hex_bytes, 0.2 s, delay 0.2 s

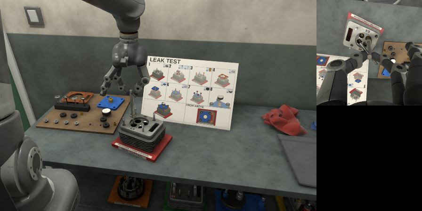R -99 371 727, -3 100 2, -99 -3 13, 5, tips 0 -15 174, 30 95 177, 0 13 176, -30 99 175. Base. Camera 622, 0 52 86, 100 0 0

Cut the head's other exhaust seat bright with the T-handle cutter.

7DF7B88087A483480AFFF800800800800800800800800800800800800800800800
